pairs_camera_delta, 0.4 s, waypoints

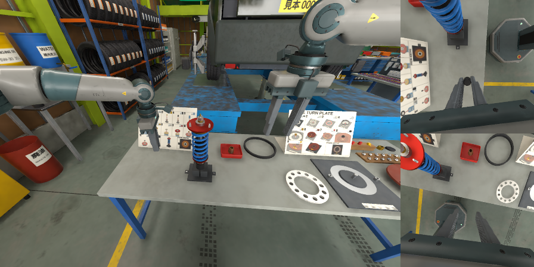R 236 -8 409, 0 81 59, 100 1 -1, 50. L -202 60 617, 0 81 59, 8 59 -80, 21. Base. Head 0 36. Camera 662, 0 -81 -59

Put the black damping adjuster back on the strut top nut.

R: position x=+0 y=+0 z=+0 | L: position x=+23 y=-114 z=-76 rotation rx=-0.4 ry=+14.7 rz=+10.9 grip=-20 | base forward=+0 left=+0 turn_left=+0.0
